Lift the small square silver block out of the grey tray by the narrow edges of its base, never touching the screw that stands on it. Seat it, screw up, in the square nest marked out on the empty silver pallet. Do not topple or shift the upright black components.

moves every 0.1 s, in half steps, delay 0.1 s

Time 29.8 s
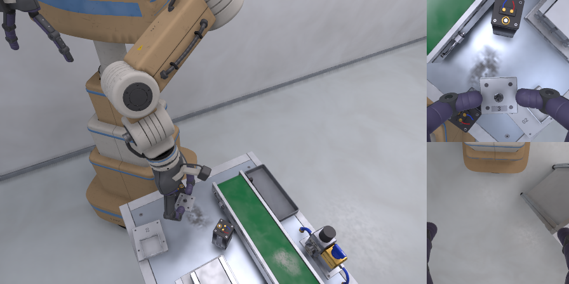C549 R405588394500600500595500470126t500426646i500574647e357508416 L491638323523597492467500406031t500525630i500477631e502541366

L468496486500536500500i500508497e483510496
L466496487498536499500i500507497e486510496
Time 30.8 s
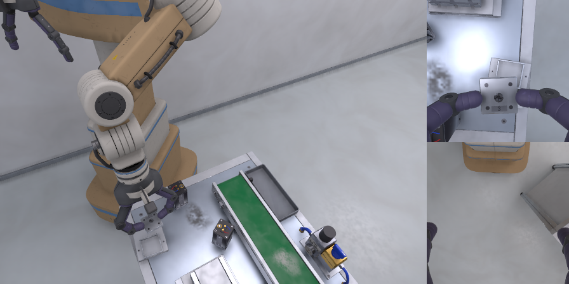C549 R405588394500600500595500470126t500426646i500574647e357508416 L474643312513597479414500449031t500525630i500477631e493545364

L484552487498528499500t500493497i500510495e474554500
L493556493497518501500t500492497i500512495
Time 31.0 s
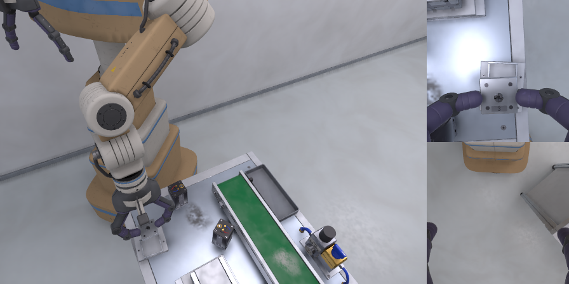C549 R405588394500600500595500470126t500426646i500574647e357508416 L471648310510597478409501459031t500525630i500477631e490548364

L501554496t500491496i500513494
L502542497t500490495i500515493
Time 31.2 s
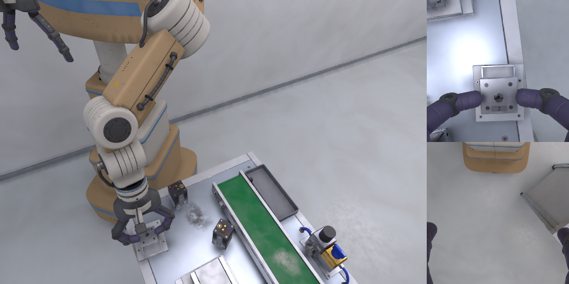C549 R405588394500600500595500470126t500426646i500574647e357508416 L471654309509597477407500464031t500525631i500477631e488554364

L500528500
L501512503t500491496i500513494
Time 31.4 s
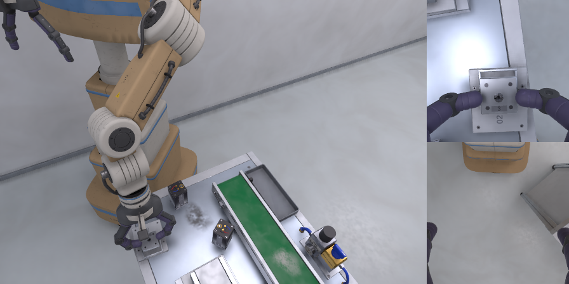C549 R405588394500600500595500470126t500426646i500574647e357508416 L471659308509597477407500464031t500525630i500477631e486559365

Lt500494497i500509496
Lt500495498i500507497
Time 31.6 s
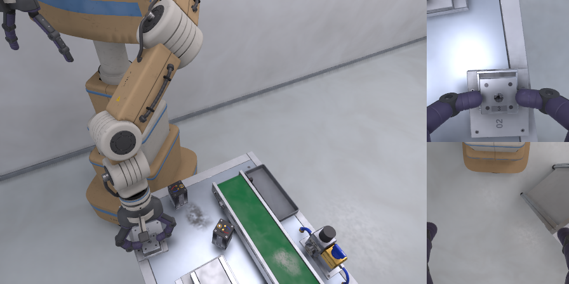C549 R405588394500600500595500470126t500426646i500574647e357508416 L471660308509597477407500464031t500525630i500477631e485560365

hold
hold
hold
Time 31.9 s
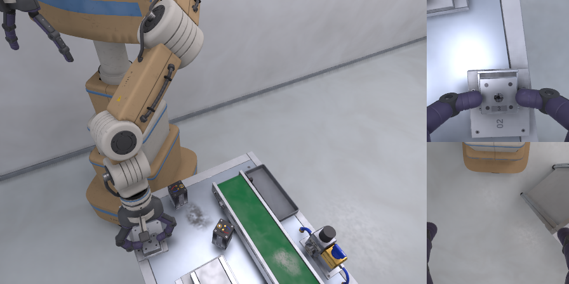C549 R405588394500600500595500470126t500426646i500574647e357508416 L471660308509597477407500464031t500525631i500477631e486560365

L499494502
L500494500
L501496503
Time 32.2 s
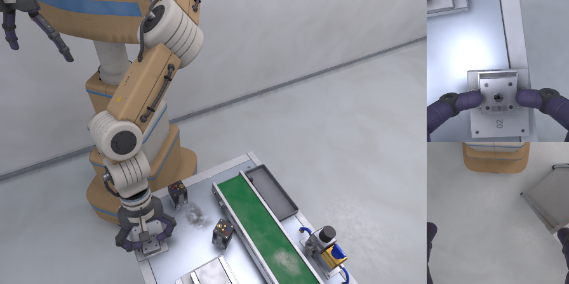C549 R405588394500600500595500470126t500426646i500574647e357508416 L471660308509597476407500464031t500525631i500477631e485560365

hold
hold
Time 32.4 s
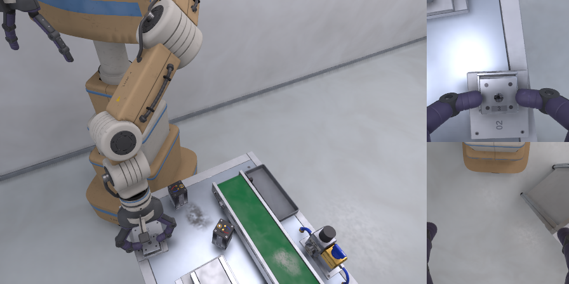C549 R405588394500600500595500470126t500426646i500574647e357508416 L471660308509597476407500464031t500525631i500477631e485560365

hold
L499498504
L499502504
L498506506
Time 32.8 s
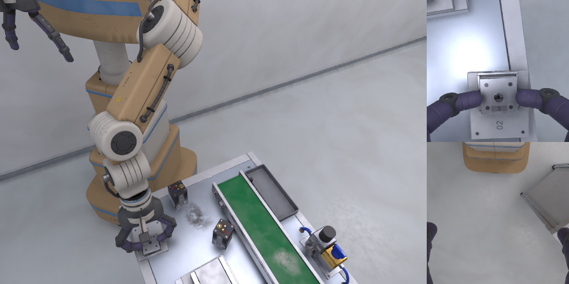C549 R405588394500600500595500470126t500426646i500574647e357508416 L472660308509597476407500464031t500525631i500477631e485561365

L498506506
L499506504
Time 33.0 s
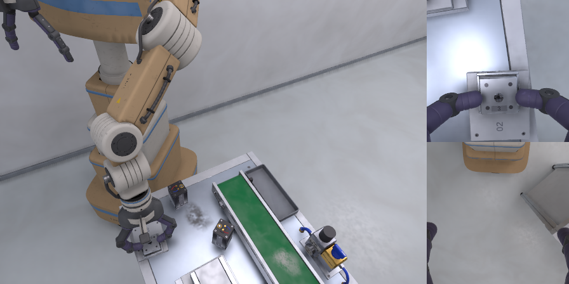C549 R405588394500600500595500470126t500426646i500574647e357508416 L471661308509597477407500464031t500525631i500477631e485561366

L499504504
L499502504
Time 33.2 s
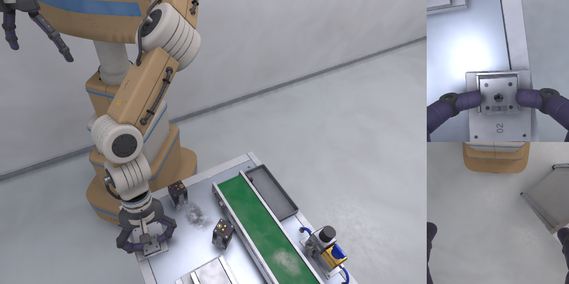C549 R405588394500600500595500470126t500426646i500574647e357508416 L471662308509597477407500464031t500525631i500477631e484562366

L499502504
L499502504
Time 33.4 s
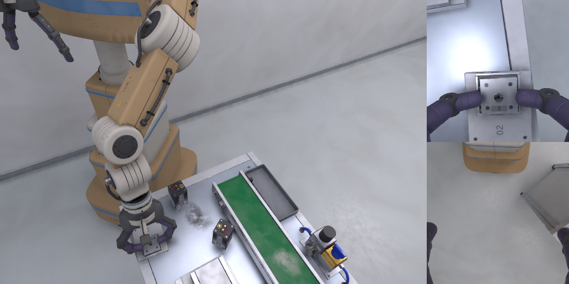C549 R405588394500600500595500470126t500426646i500574647e357508416 L471663308509597477407500464031t500525631i500477631e484563366

hold
L499494504t500494497i500510496
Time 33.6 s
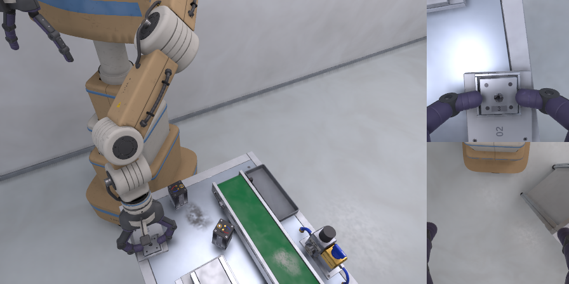C549 R405588394500600500595500470126t500426646i500574647e357508416 L471664308509597476407500464031t500525630i500477631e483564366

hold
hold
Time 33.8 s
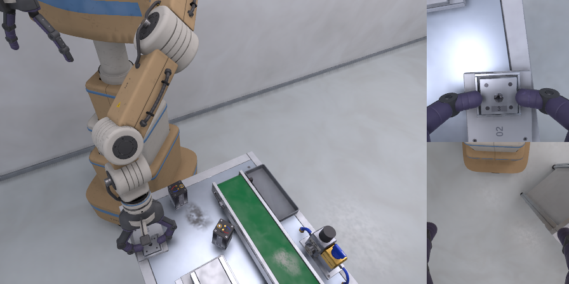C549 R405588394500600500595500470126t500426646i500574647e357508416 L471663308509597477407500464031t500525630i500477631e483563366

L501496506
hold
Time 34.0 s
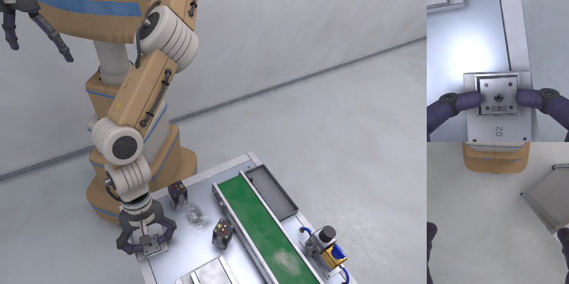C549 R405588394500600500595500470126t500426646i500574647e357508416 L471663308509597477407500464031t500525630i500477631e483563366

hold
Lt500496498i500506498
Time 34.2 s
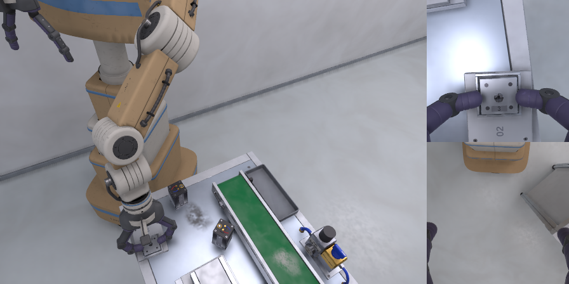C549 R405588394500600500595500470126t500426646i500574647e357508416 L471663308509597476407500464031t500525630i500477631e484563366

Lt500499500i500501500
Lt500502500i500498500
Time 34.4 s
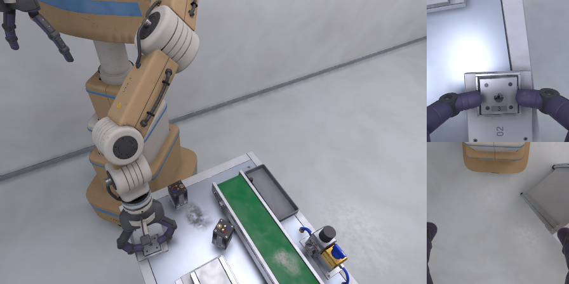C549 R405588394500600500595500470126t500426646i500574647e357508416 L471663308509597476407500464031t500525630i500477631e484563366

Lt500504500i500496500
Lt500507500i500492500
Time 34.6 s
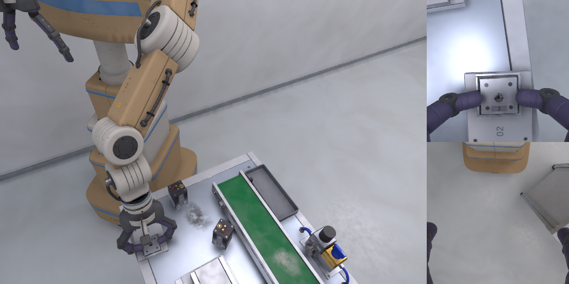C549 R405588394500600500595500470126t500426646i500574647e357508416 L471663308509597476407500464032t500525631i500477631e484563366

Lt500505500
Lt500502500
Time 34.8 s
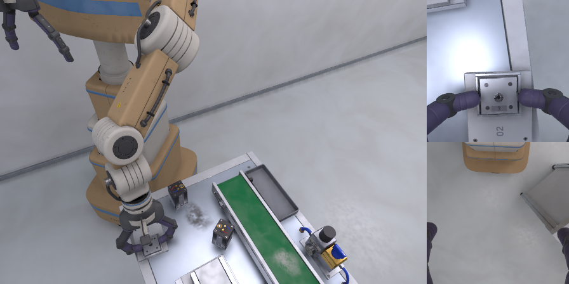C549 R405588394500600500595500470126t500426646i500574647e357508416 L471663308509597476407500464039t500529630i500474631e484563366

hold
L499490504
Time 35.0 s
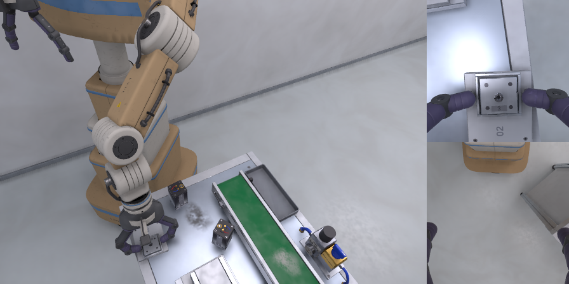C549 R405588394500600500595500470126t500426646i500574647e357508416 L471663308509597476407500464045t500532630i500470631e484563366

L499478504
L499462504
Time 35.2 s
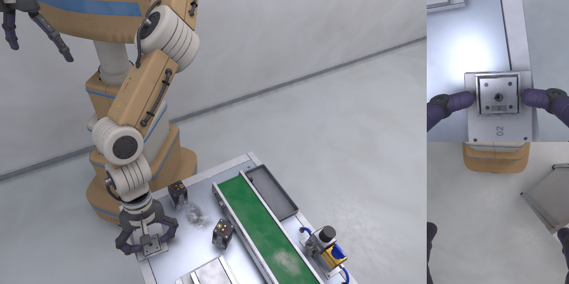C549 R405588394500600500595500470126t500426646i500574647e357508416 L471663308509597476407500464045t500531630i500469631e484563366

L498444506
L500432507
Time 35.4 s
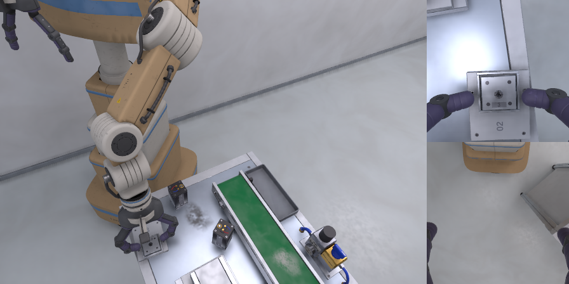C549 R405588394500600500595500470126t500426646i500574647e357508416 L471660308509597476407499464045t500531630i500469631e486560365

L497422508
L496420509
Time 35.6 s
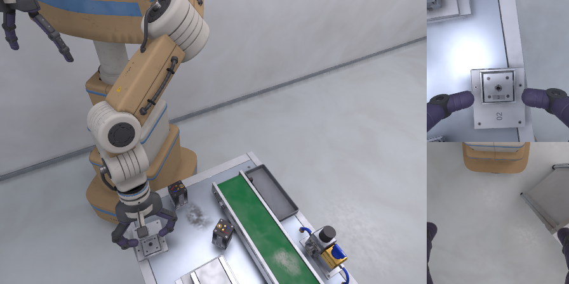C549 R405588394500600500595500470126t500426646i500574647e357508416 L471653308509597476407499464045t500531630i500469631e489555365

L497430512503500499500
L498446511
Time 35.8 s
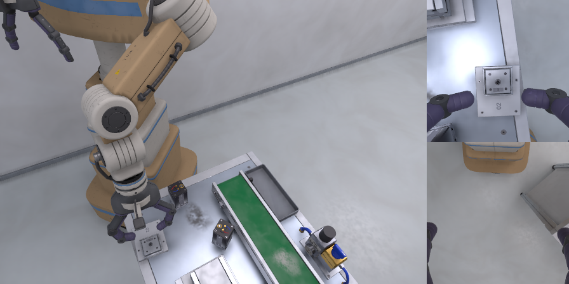C549 R405588394500600500595500470126t500426646i500574647e357508416 L471645309509597476407499464045t500531630i500469631e492549364

L498472506
hold
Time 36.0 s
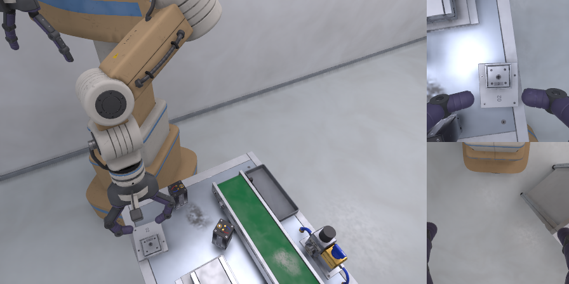C549 R405588394500600500595500470126t500426646i500574647e357508416 L471639310509597477407500464045t500531630i500469631e493545364

L498496503
hold
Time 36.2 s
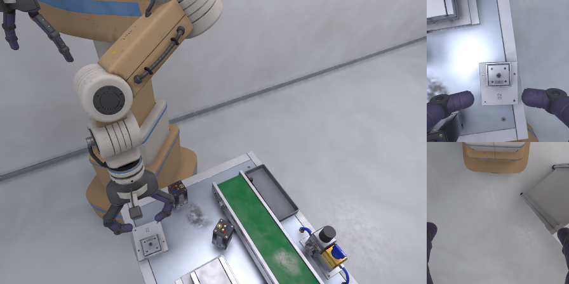C549 R405588394500600500595500470126t500426646i500574647e357508416 L471638310509597477407500464045t500531630i500469631e493544364

hold
hold
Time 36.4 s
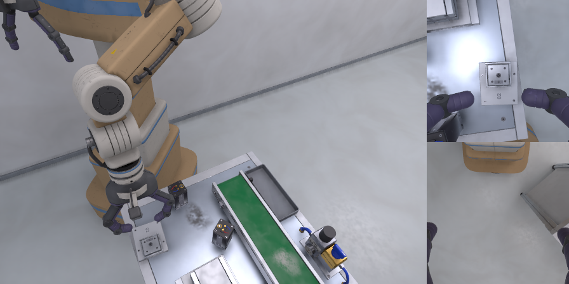C549 R405588394500600500595500470126t500426646i500574647e357508416 L471638310509597477407500464045t500531630i500469631e493544364

hold
hold
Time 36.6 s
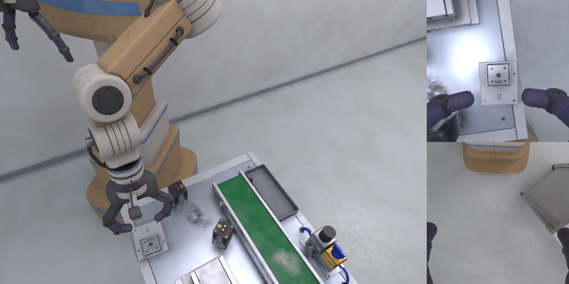C549 R405588394500600500595500470126t500426646i500574647e357508416 L471638310509597477407500464045t500531630i500469631e493544364

hold
hold
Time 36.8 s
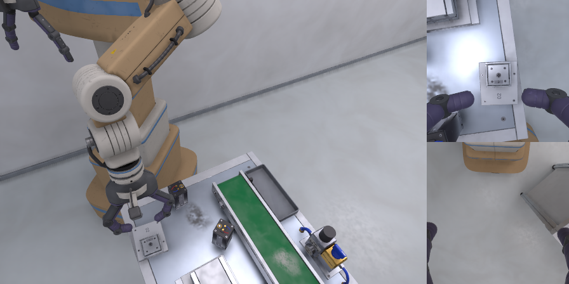C549 R405588394500600500595500470126t500426646i500574647e357508416 L471638310509597477407500464045t500531630i500469631e493544364

hold
hold
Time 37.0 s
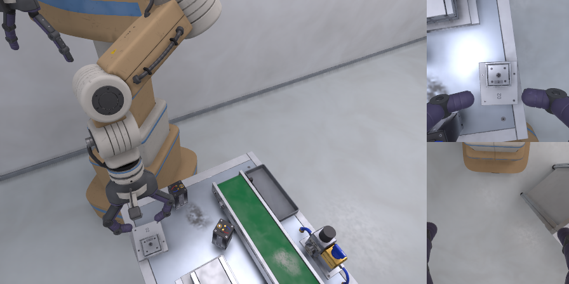C549 R405588394500600500595500470126t500426646i500574647e357508416 L471638310509597477407500464045t500531630i500469631e493544364

done
